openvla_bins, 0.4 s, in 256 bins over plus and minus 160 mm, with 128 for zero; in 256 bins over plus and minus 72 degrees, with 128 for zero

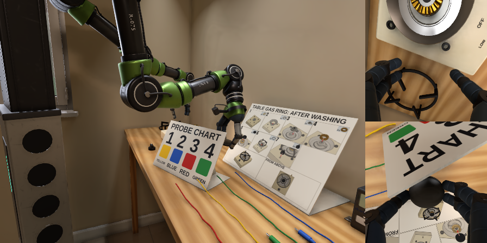R 166 71 751, -15 93 34, -35 -38 86, 51, tips 0 -34 145, 12 33 146, -12 34 146. L -12 -43 1281, 9 96 27, -79 23 -56, 77, tips 0 48 145, 12 -47 147, -12 -47 147. Base. Camera 359, 1 -98 -19

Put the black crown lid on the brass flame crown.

84 118 204 122 92 108 72 128 128 128 128 128 128 128 128 128 113 126 148 130 183 152 158 128 128 128 128 128 128 128 128 128 128 128 128
